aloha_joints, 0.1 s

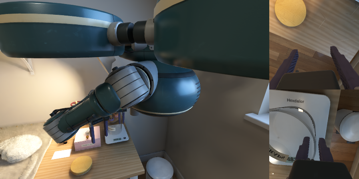R joints 33 31 -38 59 44 -77 56, 364 -282 93, 0 0 -100, -70 -71 0, 18. L joints 53 21 -76 105 56 -98 63, 276 47 209, 0 0 -100, -26 -97 0, 64. Torso joints 698. Camera -138 454 647, 44 -84 -30, -88 -47 2
[0.921, 0.359, -1.328, 1.836, 0.985, -1.702, 1.096, 0.81, 0.574, 0.535, -0.663, 1.037, 0.760, -1.340, 0.985, 0.22, 0.698]

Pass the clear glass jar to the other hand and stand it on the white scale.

[0.921, 0.359, -1.328, 1.836, 0.985, -1.702, 1.096, 0.81, 0.579, 0.537, -0.659, 1.034, 0.769, -1.348, 0.977, 0.30, 0.698]
